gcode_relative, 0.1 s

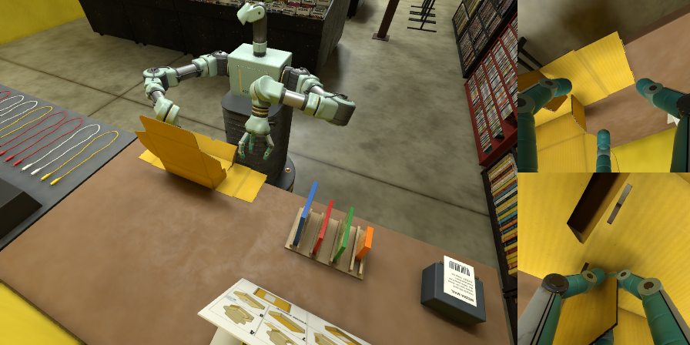R 596 -127 16, 15 -1 -99, 4 100 0, 0, tips 0 -7 144, 3 9 144, -5 3 145. L 504 197 127, 40 1 -91, -6 100 -1, 83, tips 0 50 146, 43 -25 147, -43 -25 147. Base. Camera 1077 484 768, -59 -27 -76, -42 91 0

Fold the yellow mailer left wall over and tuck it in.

T1 G91 G1 X-0.2 Y0.4 Z0.2 A0.0 B0.0 C0.0 S36.7
T2 G91 G1 X-2.7 Y13.3 Z-13.7 A1.6 B-2.0 C-0.2 S83.5
